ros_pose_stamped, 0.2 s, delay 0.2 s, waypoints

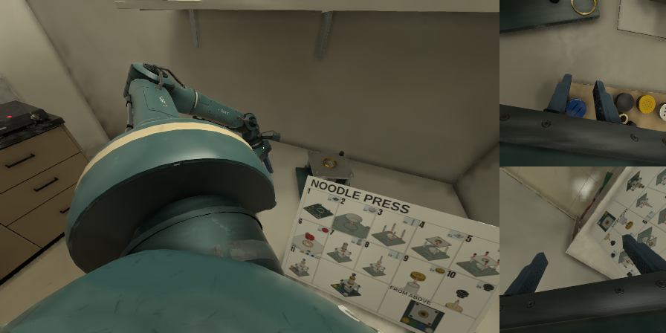R 407 -91 361, 0 0 -100, 0 100 0, 110. L 328 511 106, 26 -39 -88, -79 -61 4, 33. Base. Head 66 42. Camera 63 77 589, 30 69 -66, 92 -40 0
right_pose: {position: {x: 0.4071, y: -0.0908, z: 0.3608}, orientation: {x: 0.001, y: 1.000, z: 0.000, w: 0.000}}
right_gripper: {position: 0.1100}
left_pose: {position: {x: 0.3278, y: 0.5107, z: 0.1063}, orientation: {x: 0.871, y: -0.426, z: 0.210, w: 0.124}}
left_gripper: {position: 0.0327}
base: {forward: 0.0000, left: 0.0000, turn_left: 0.000}
head: {pan: 1.159, tilt: 0.726}

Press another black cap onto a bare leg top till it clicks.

right_pose: {position: {x: 0.4071, y: -0.0906, z: 0.3608}, orientation: {x: 0.001, y: 1.000, z: 0.000, w: 0.000}}
left_pose: {position: {x: 0.2200, y: 0.5221, z: 0.0642}, orientation: {x: 0.752, y: -0.606, z: 0.198, w: 0.167}}
base: {forward: 0.0001, left: 0.0000, turn_left: 0.000}
